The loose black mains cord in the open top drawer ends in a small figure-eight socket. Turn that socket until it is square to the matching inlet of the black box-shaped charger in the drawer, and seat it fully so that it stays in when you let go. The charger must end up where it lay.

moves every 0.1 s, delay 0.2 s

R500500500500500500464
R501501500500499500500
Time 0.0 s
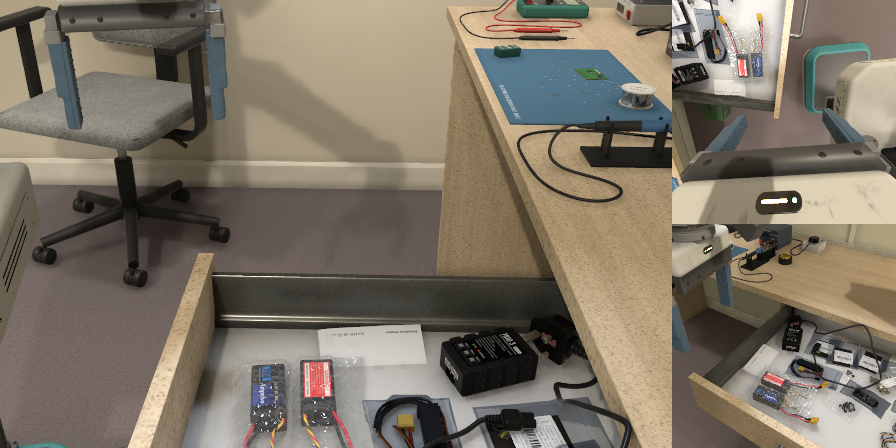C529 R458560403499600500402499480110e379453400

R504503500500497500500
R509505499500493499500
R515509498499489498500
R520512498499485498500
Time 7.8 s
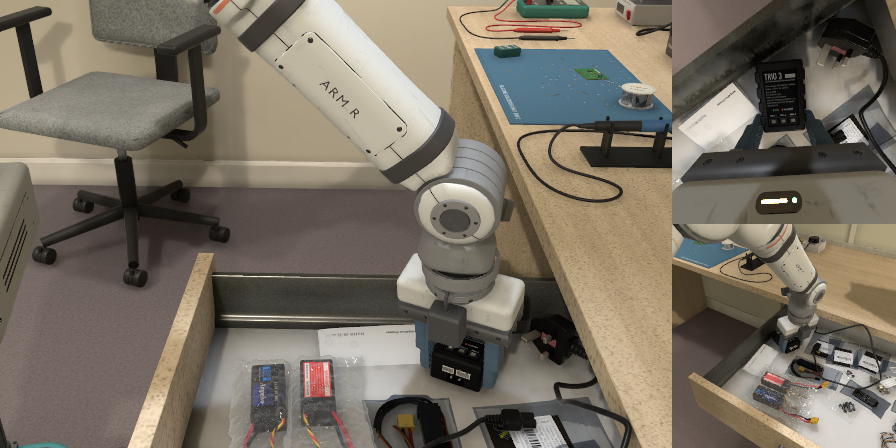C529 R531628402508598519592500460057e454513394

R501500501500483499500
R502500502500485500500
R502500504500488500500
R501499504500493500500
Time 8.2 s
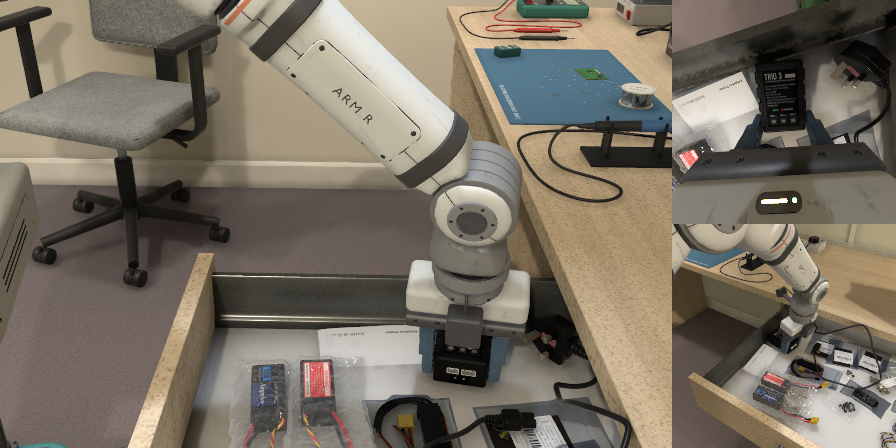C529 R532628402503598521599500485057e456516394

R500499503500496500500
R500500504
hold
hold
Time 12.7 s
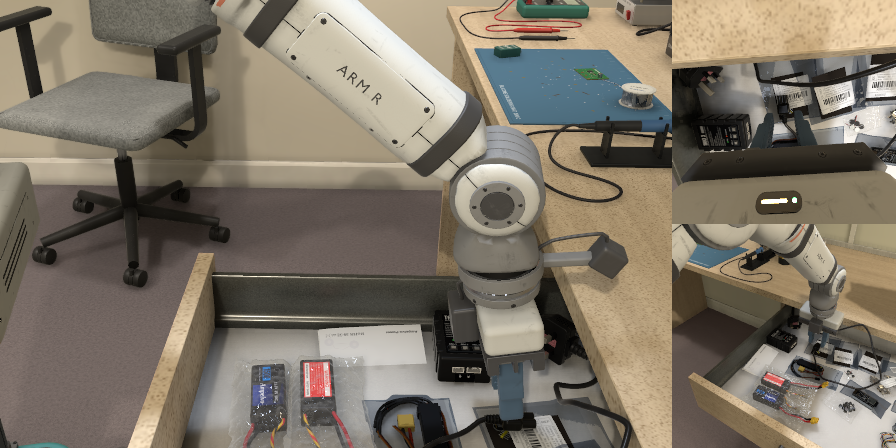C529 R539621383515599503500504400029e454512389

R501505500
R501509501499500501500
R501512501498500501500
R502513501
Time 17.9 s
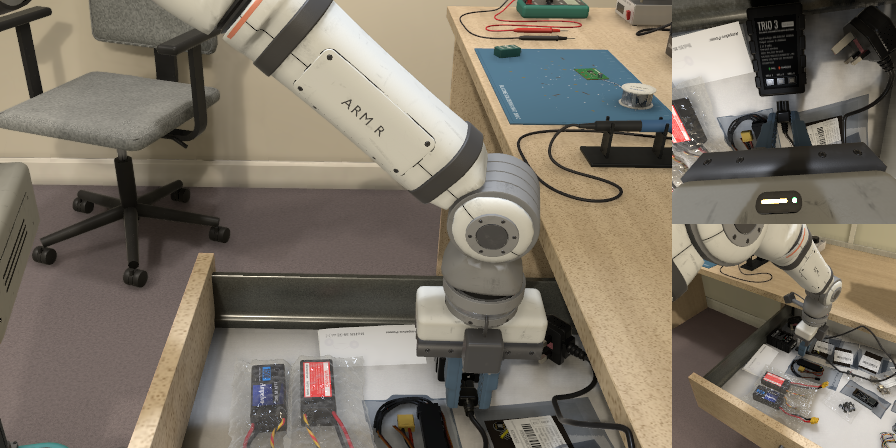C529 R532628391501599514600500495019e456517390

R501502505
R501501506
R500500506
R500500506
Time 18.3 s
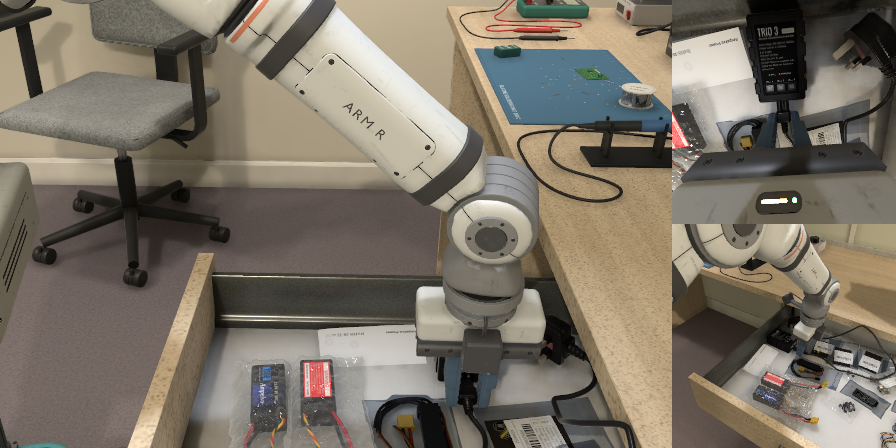C529 R532629393501599514600500495019e456518391

R500500506501500500500
R500500509
R499500511
R499500513
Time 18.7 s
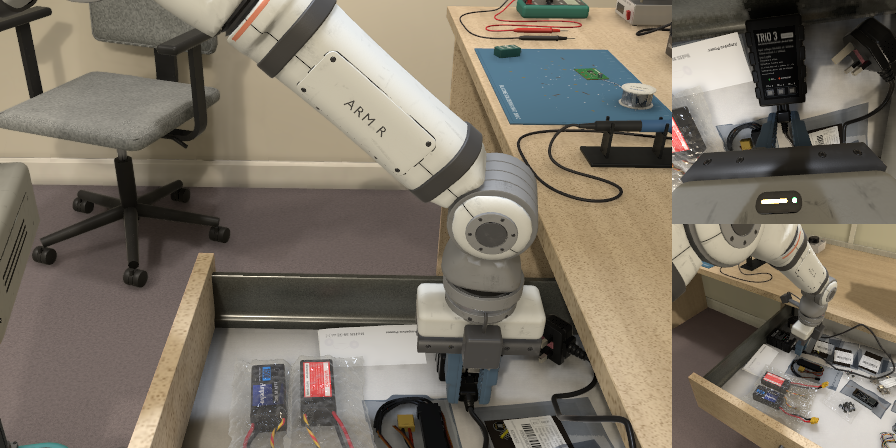C529 R532629394501599513600499495019e456518392

R499500516
R499500518
R499500520
R500500501500500500500
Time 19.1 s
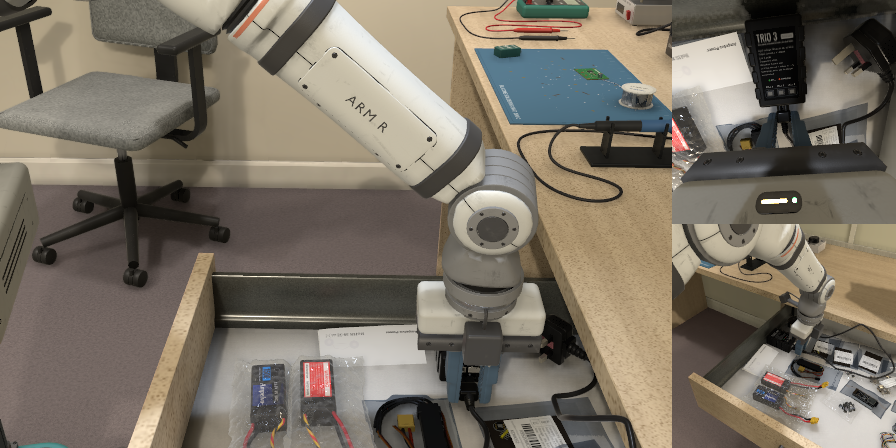C529 R533629394501599511600499496020e456517393

hold
hold
hold
hold
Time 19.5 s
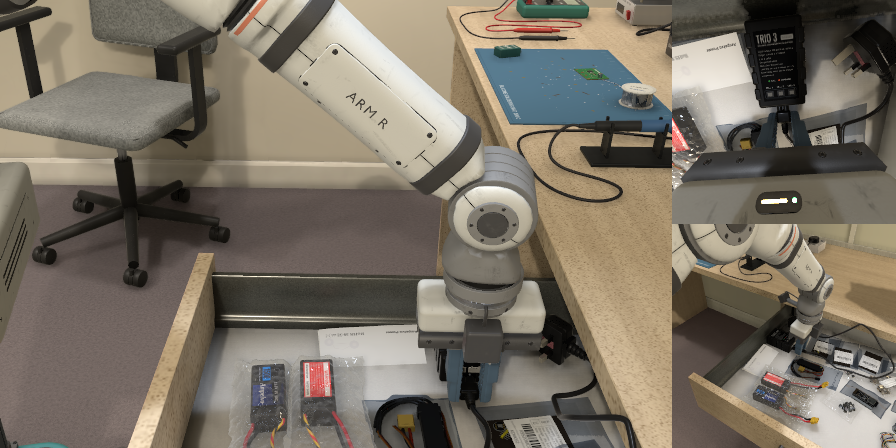C529 R533629394501599511600499495019e456517392

R499500501
R499500501501500500500
R499501500502500500500
R500501499503500501500
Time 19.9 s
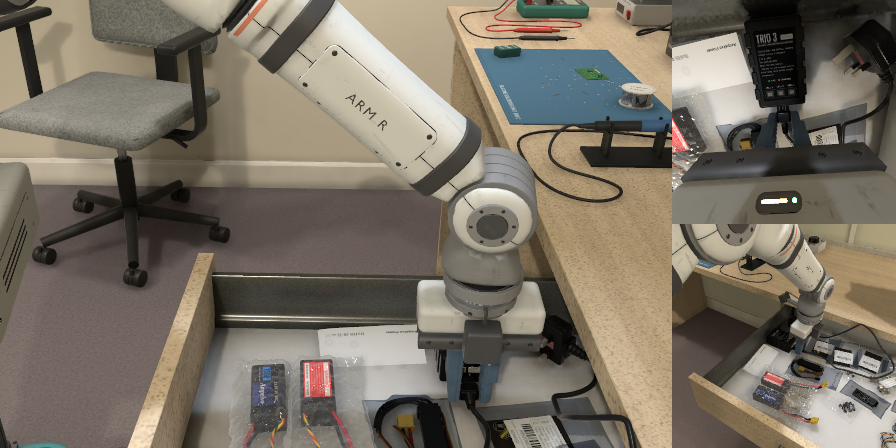C529 R533629394502599511600499495019e456517392

R500501498503500501500
R500501498502500500500
hold
hold
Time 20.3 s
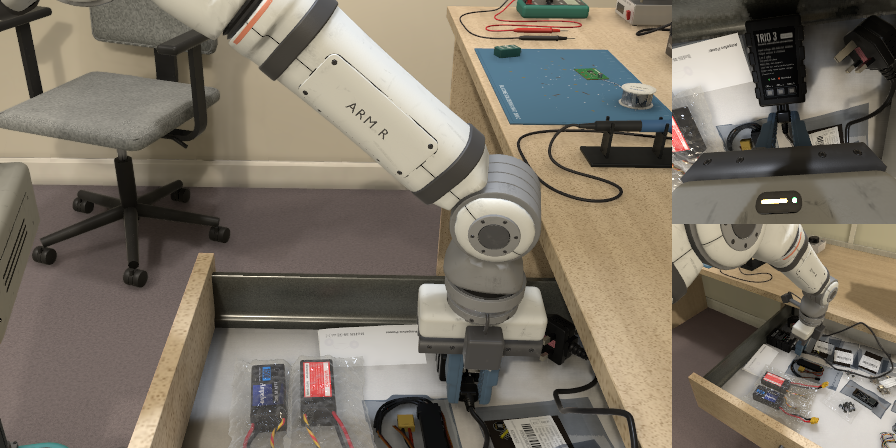C529 R532629393501599516600500495019e456518391

hold
R500500499500499500500
R500499500
R500499500500500500500
R500499502
R500499503
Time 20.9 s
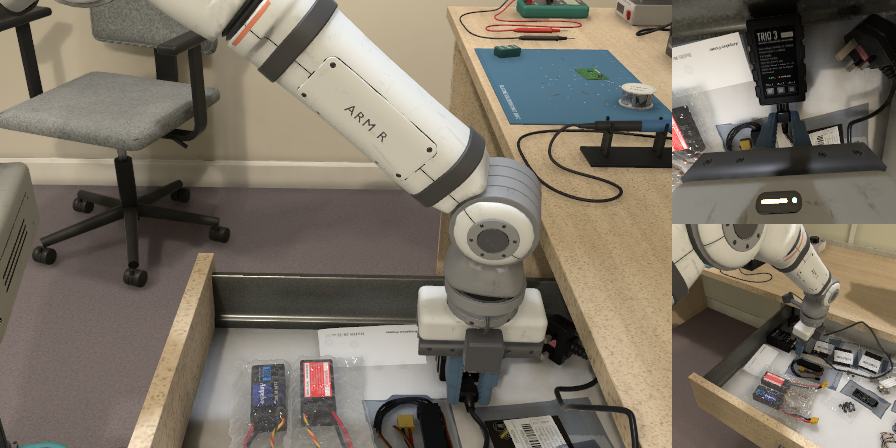C529 R532629393501599516600500496019e456518391

R500499505
R500499507
R500499510
R500499512
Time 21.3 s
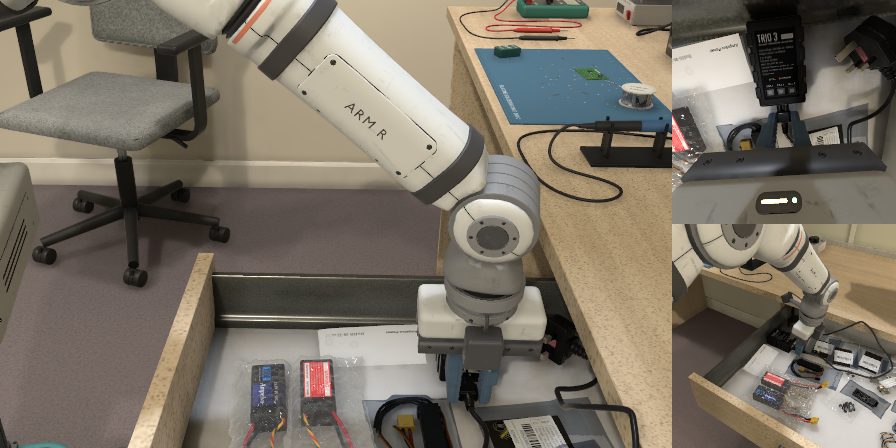C529 R532629394501599515600500496019e456518391

R500500515
R500500517
R501500519
R500500501500500500500
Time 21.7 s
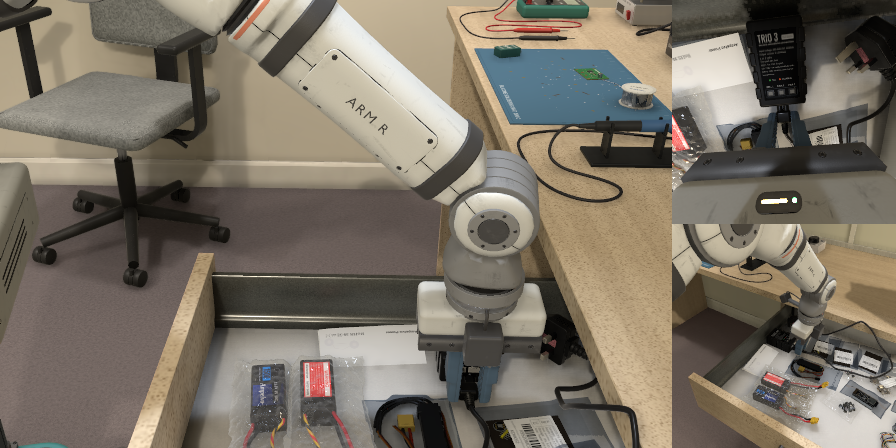C529 R532629394501599512600500496019e456518392

hold
hold
R500500500
hold
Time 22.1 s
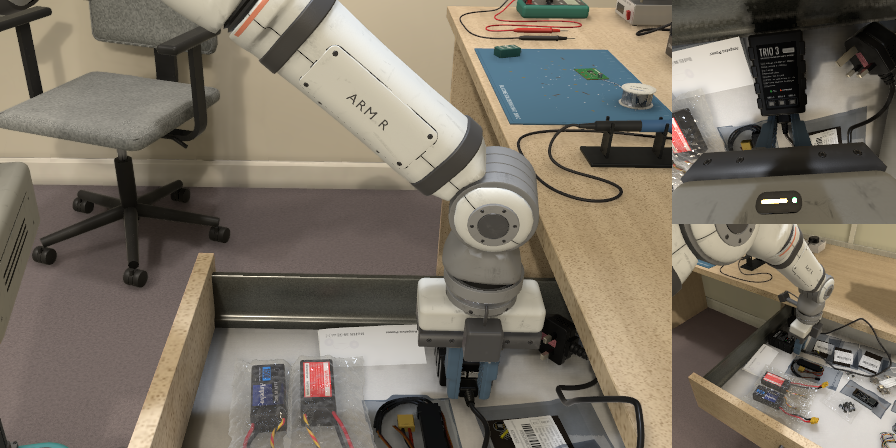C529 R532629394501599513600500496019e456518392

hold
R500500498
R500500496
R500500495
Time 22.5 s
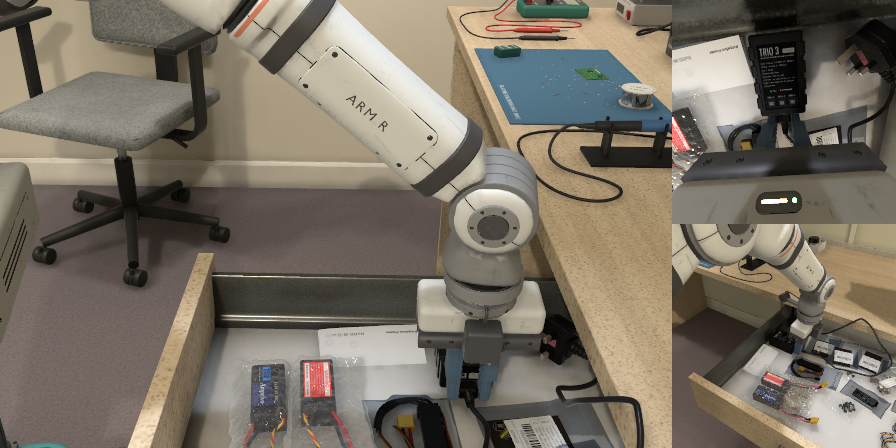C529 R532629394501599512600500496019e456518392

R500500495
hold
hold
hold
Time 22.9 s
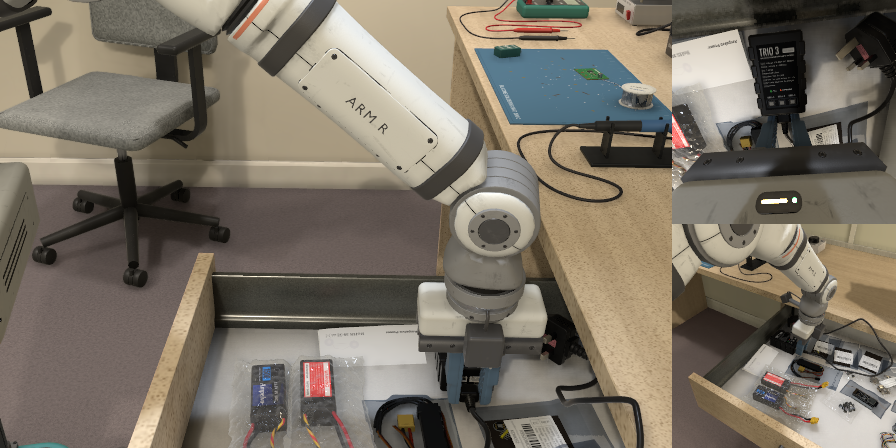C529 R532629392501599512600500496019e456518391

R500500500500500500510
R500500500500500500507
hold
hold
R500499500
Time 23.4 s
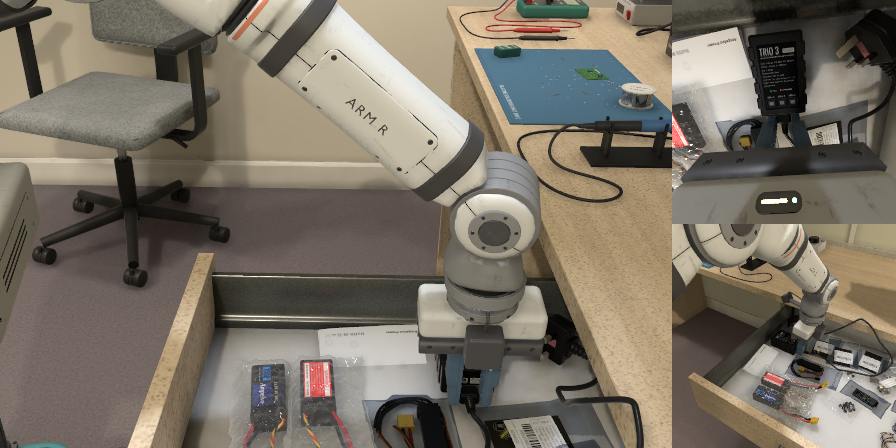C529 R532629392501599512600500496028e456518391

R500496500
R500493499502500500539
R500493499505500500500
R500495499507500500540
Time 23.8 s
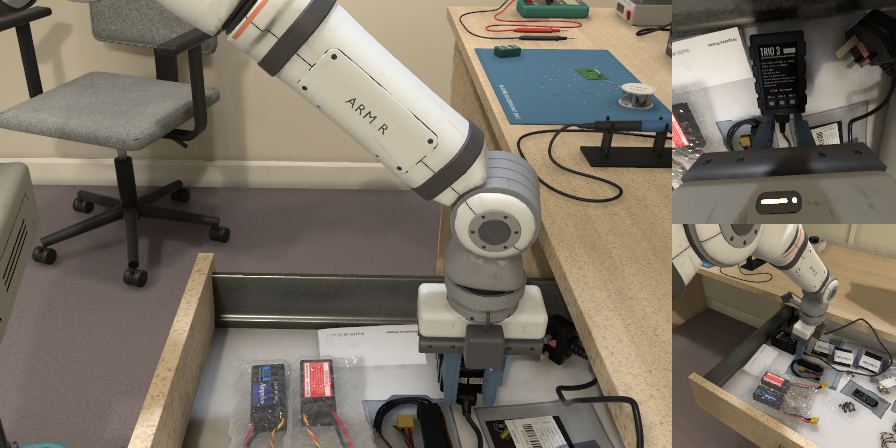C529 R532628392501599512600500496027e456517391

R500497500506501500535
hold
hold
hold
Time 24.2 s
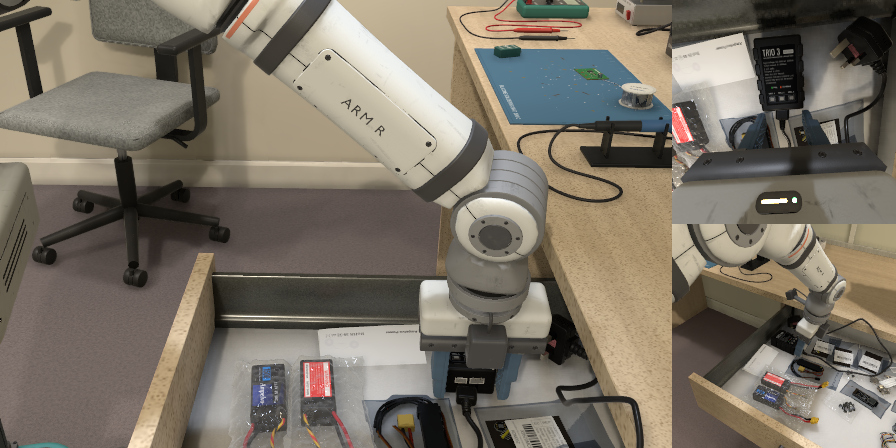C529 R532626392501598521600500495060e455517388

hold
R500500501
R500500503
R499501506
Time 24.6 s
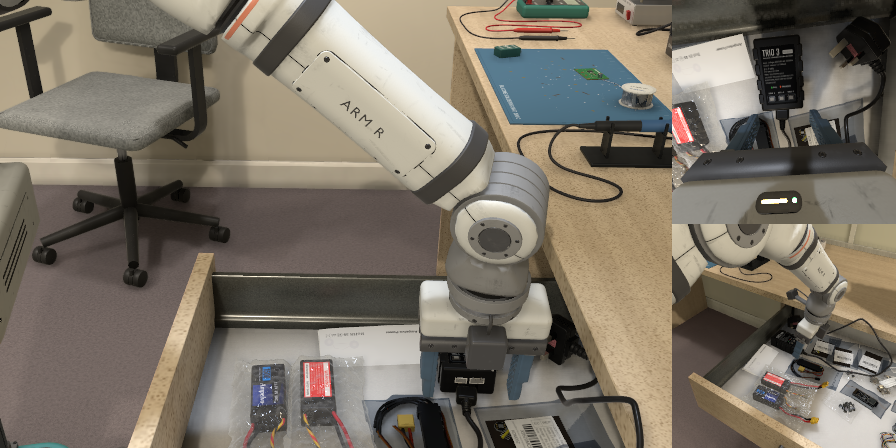C529 R533626392501598521600500495072e455517388

R499501511
R500501515
R500501513
R500501509
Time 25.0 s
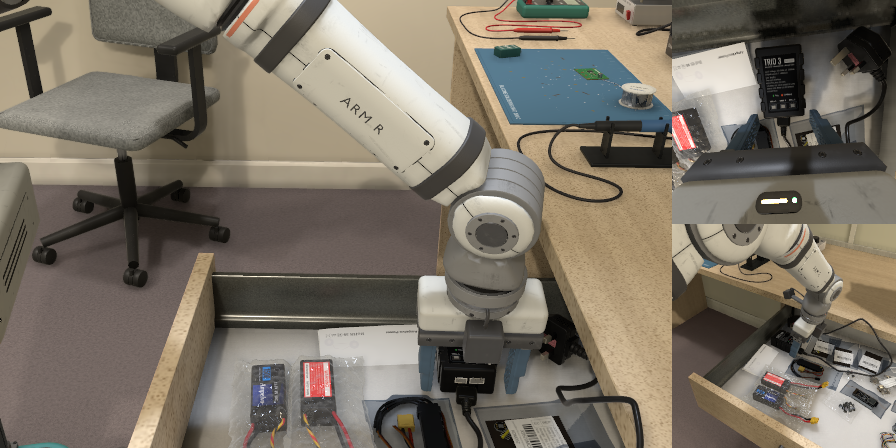C529 R532626396501598521600500495072e456516391

R500501504
hold
hold
R500499500500500500495
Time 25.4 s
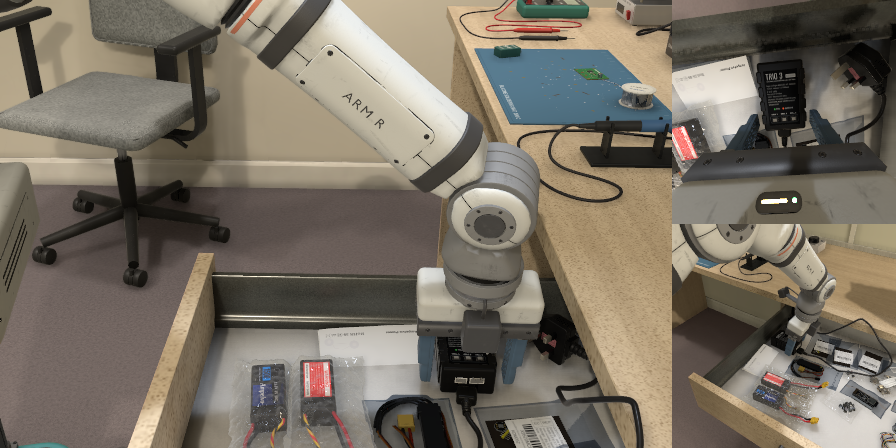C529 R533627399501598521600500495072e456517392

hold
R500500500500500500495
R500500500500500500495
R500500500500500500495
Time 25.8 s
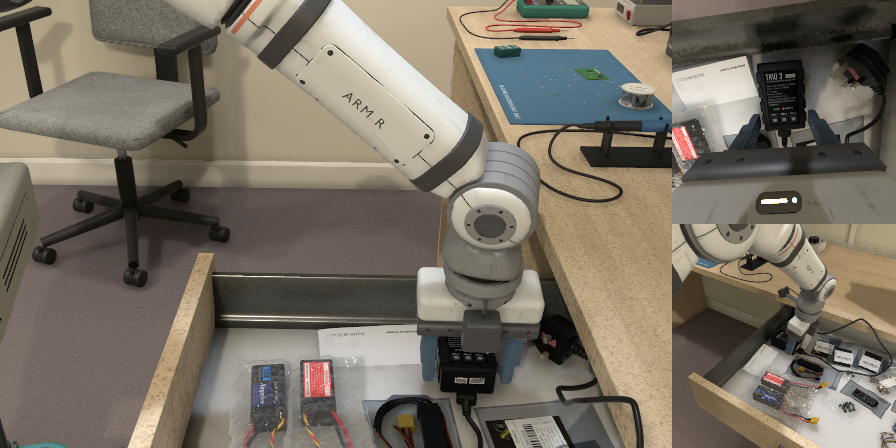C529 R533627399501598521600500495065e456517392

R500500500500500500495
R500500500500500500495
R500500500500500500495
hold
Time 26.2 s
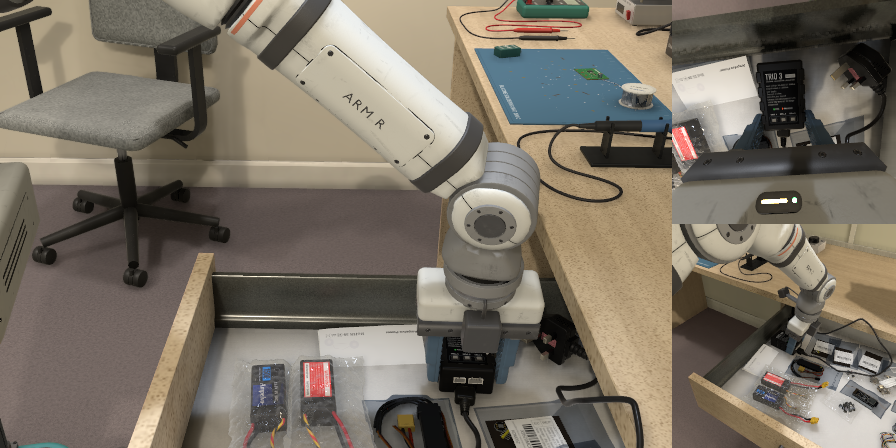C529 R533627399501598521600500495057e456517392

R500500500500500500495
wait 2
R499499500498501500500
R499497500497503500500
R499496500496506500500
R499495500495510501500
R499495501495514501500
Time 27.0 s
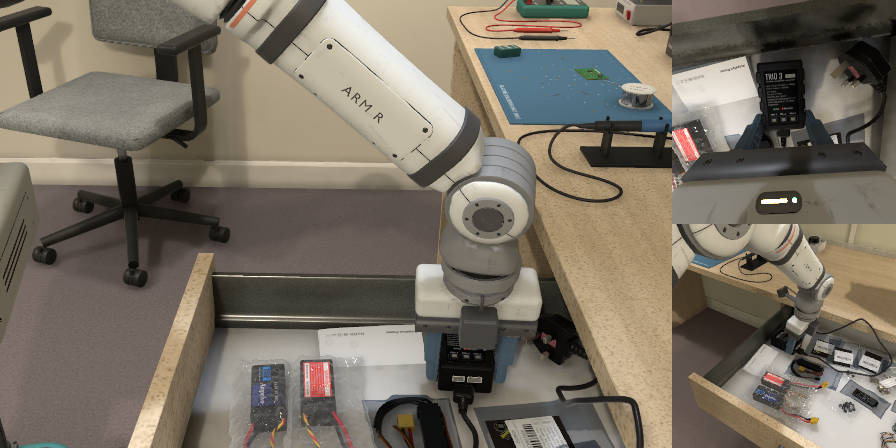C529 R532626399502599517600500490057e455515393

R499496501496517501500
R499498501498518500500
R499498501499519500500
R498498501500519500500
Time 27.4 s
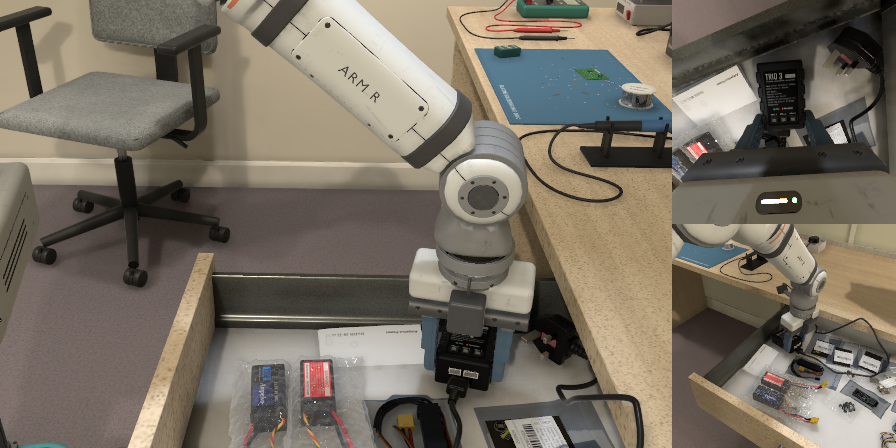C529 R532625399504599510594500467057e454513395

R499498501500519500500
R499499501500519500500
R499500502501520500500
R500500502501520499500
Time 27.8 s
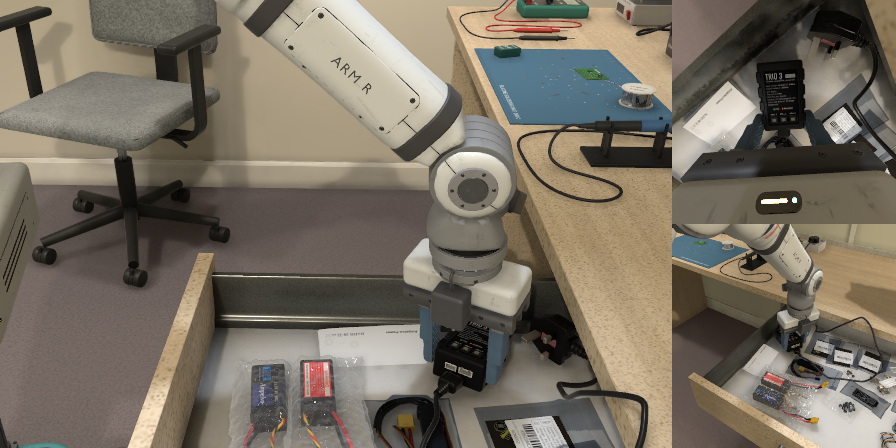C529 R531625399506599508581500442057e453511396

R501500502501519499500
R501500502501519498500
R500501502501519498500
R500501501502518498500
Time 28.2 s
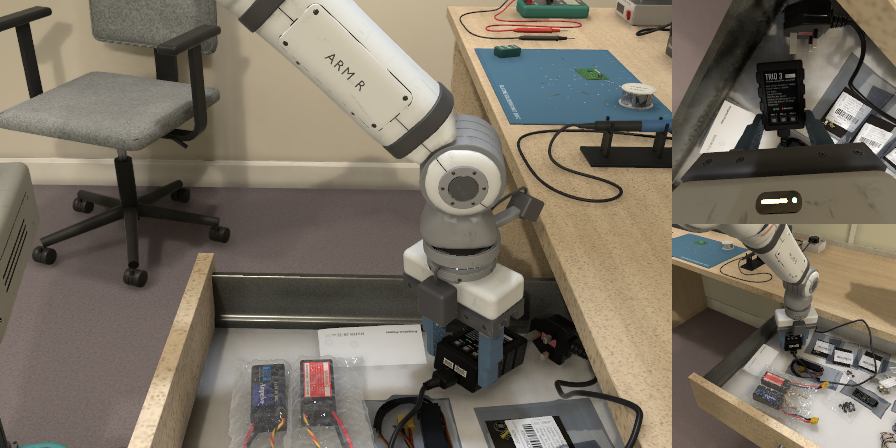C529 R531625400510599507561500421057e453509397

R500502501502517498500
R500502501502515497500
R501502502502512496500
R500502501501507497500
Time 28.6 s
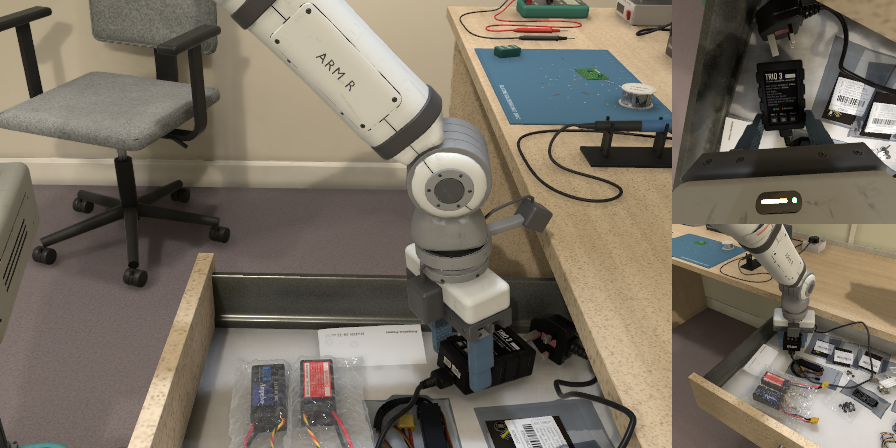C529 R532626401515599506539500408057e452508398

R500502500501504498500
hold
R500500500
R500499500500500499500
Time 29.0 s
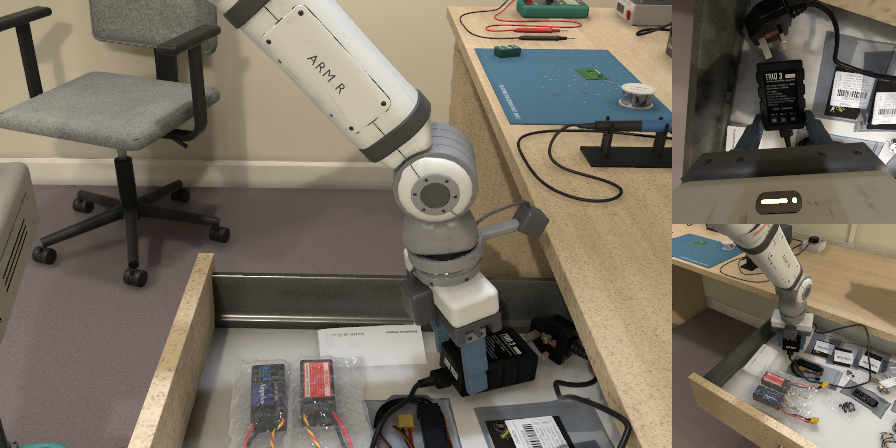C529 R532627401519598506532500405057e452507398

hold
hold
R500500501500500500515
hold
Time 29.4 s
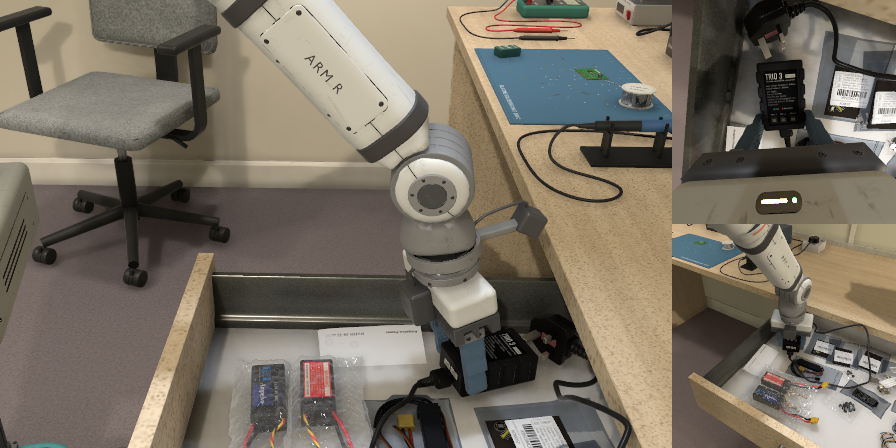C529 R532627401519598506532500405057e452507398

R500500500
hold
hold
hold
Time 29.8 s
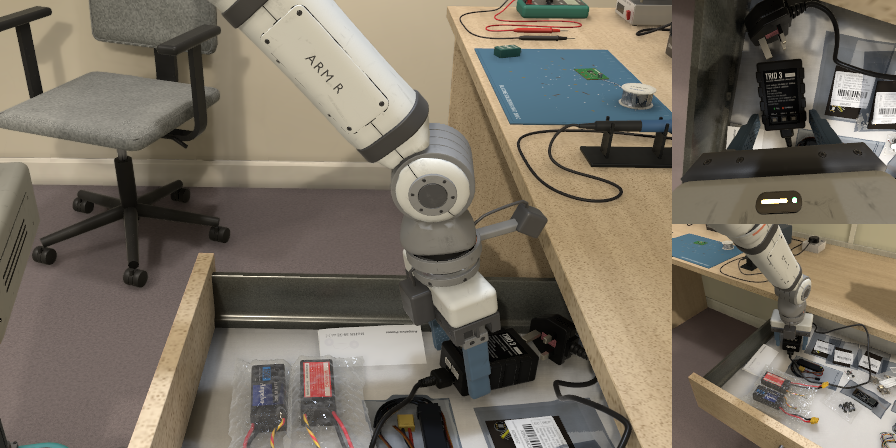C529 R532627401519598506532500405072e452507398

R500499500
R499494500
R497487499
R493474497
R488463496
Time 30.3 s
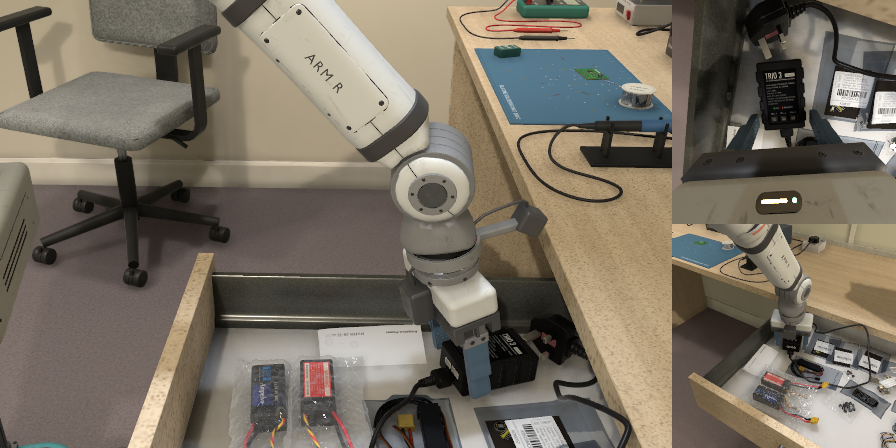C529 R531625401519598506532500405072e451505398

R483454494
R479454492
R482464493
R488477496
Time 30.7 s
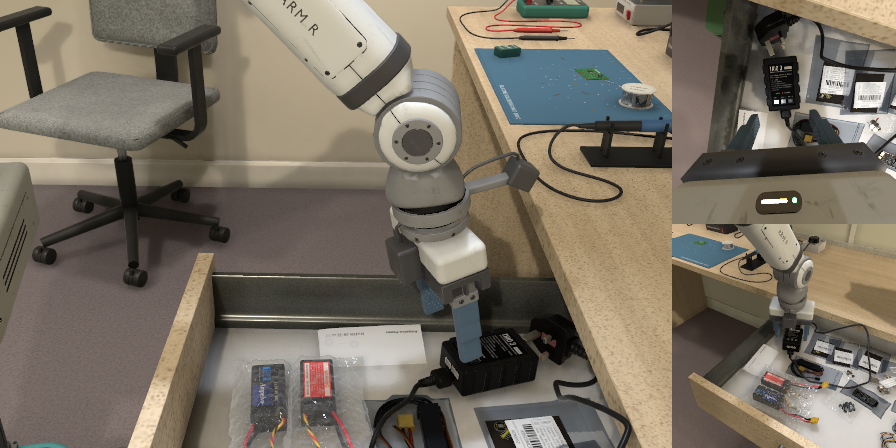C529 R526609399520598506532500405072e441491397

R494490499
hold
R500499500
hold
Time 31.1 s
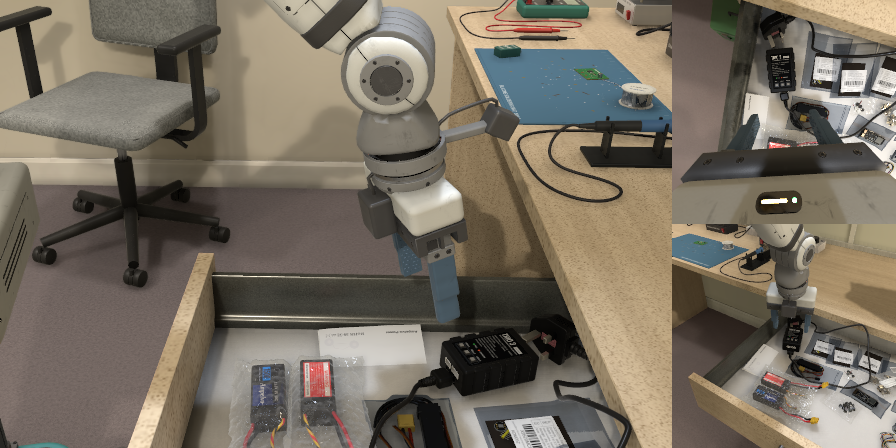C529 R521601398519598506532500405072e437486396

hold
hold
hold
hold
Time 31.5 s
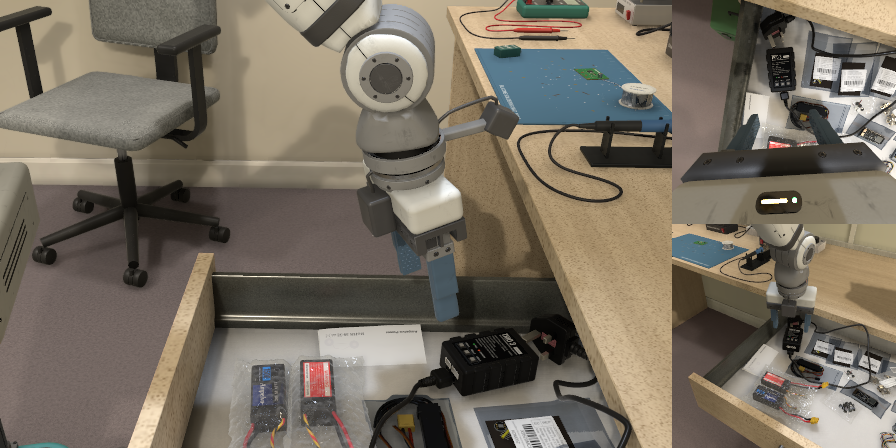C529 R521600398519598506532500405072e437486396

hold
hold
hold
hold
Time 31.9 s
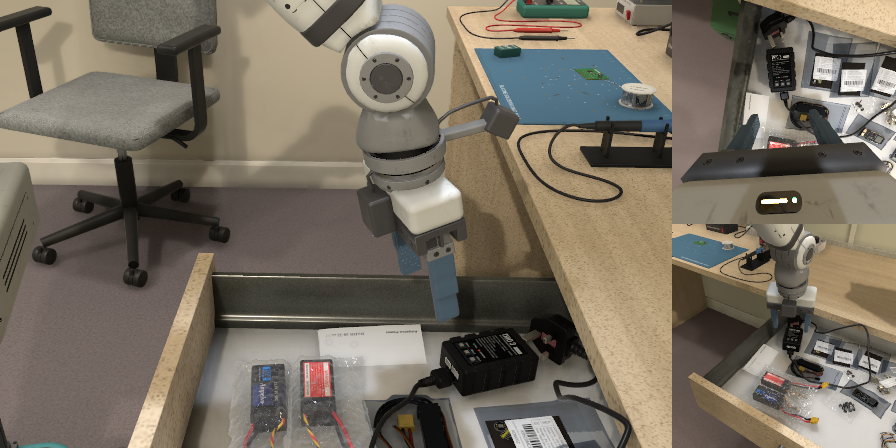C529 R521600398519598506532500405072e437486396

done
